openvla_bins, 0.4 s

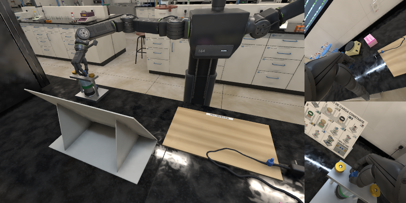R -366 -155 838, 21 84 50, -39 54 -74, 9, tips 12 28 104, 21 48 105, 5 52 105, -9 36 47, -18 36 43. L 586 -169 489, 4 80 60, 10 -60 79, 81, tips 13 10 103, 18 -89 104, 3 -90 105, -11 -90 102, -24 -88 86. Base. Camera 1424, -5 -80 -60

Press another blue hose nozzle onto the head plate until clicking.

128 121 122 128 128 128 44 126 115 131 131 136 130 128 135 130 128 128 128 128 128 128 127 128 128 128 128 128 255 128 128 128 128 128 128 128 128 128 128 128 128 128 128 128 128 128 128
